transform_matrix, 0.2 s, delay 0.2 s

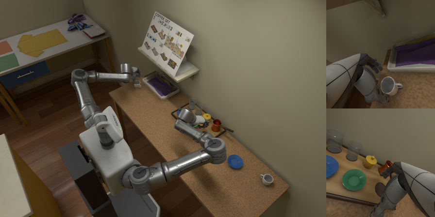R 664 -35 77, 2 0 -100, 96 -28 2, 104, tips 9 -10 133, 25 111 135, 7 112 135, -11 44 71. L 606 648 91, 6 4 -100, -80 -59 -7, 73, tips 11 -6 134, 26 -95 135, 7 -96 135, -10 -44 71. Base. Camera -116 -690 1360, 40 54 -74, 79 -61 -1
right matrix: 0.280 0.960 0.023 0.664 0.960 -0.280 -0.003 -0.035 0.004 0.023 -1.000 0.077; gripper: 0.104; thumb: 0.009 -0.010 0.133; index: 0.025 0.111 0.135; middle: 0.007 0.112 0.135; ring: -0.011 0.044 0.071
left matrix: 0.592 -0.804 0.059 0.606 -0.806 -0.590 0.041 0.648 0.002 -0.072 -0.997 0.091; gripper: 0.073; thumb: 0.011 -0.006 0.134; index: 0.026 -0.095 0.135; middle: 0.007 -0.096 0.135; ring: -0.010 -0.044 0.071
base: 0.000 0.000 0.000

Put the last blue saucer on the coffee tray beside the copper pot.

right matrix: 0.149 0.989 0.020 0.662 0.989 -0.149 -0.006 -0.119 -0.003 0.021 -1.000 0.078; index: 0.025 0.112 0.135
left matrix: 0.592 -0.804 0.060 0.606 -0.806 -0.591 0.042 0.648 0.001 -0.073 -0.997 0.086; thumb: 0.011 -0.007 0.134
